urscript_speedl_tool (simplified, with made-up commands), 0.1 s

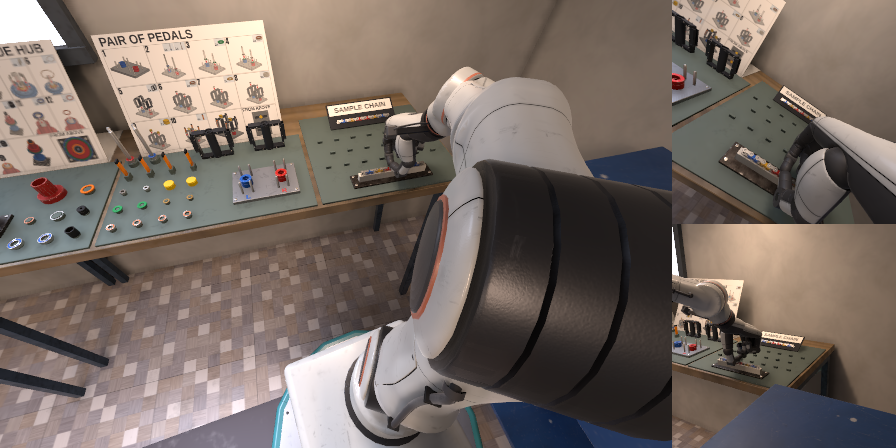R 141 484 573, -6 100 3, -22 -5 97, 0, tips 24 57 151, 27 72 153, 9 62 96, -14 59 85, -31 57 77. Base. Camera 510, -1 78 63, 100 1 0

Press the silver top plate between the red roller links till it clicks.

speedl(in_tool([0.000, 0.000, 0.000, -0.02, -0.03, -0.05]), a=5)
rq_move(255)
set_thumb([-0.006, -0.029, 0.017])
set_index([-0.013, 0.019, 0.019])
set_middle([0.000, 0.000, 0.000])
set_ring([0.000, 0.000, 0.000])
set_little([0.000, 0.000, 0.000])
set_base([0.000, 0.000, 0.00])
